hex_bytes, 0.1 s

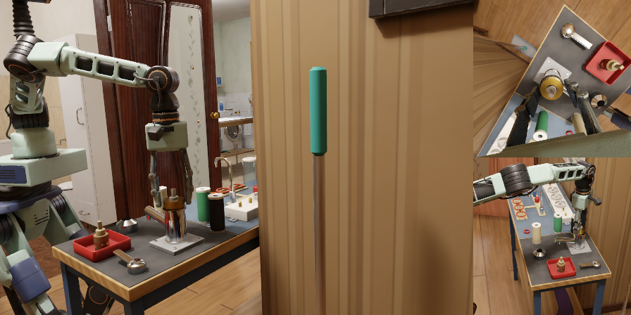R -168 240 864, 1 100 1, -99 1 -13, 60. Camera 365, -1 17 99, 100 5 0

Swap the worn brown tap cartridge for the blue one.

7FA8047FD8007FF80CB7B
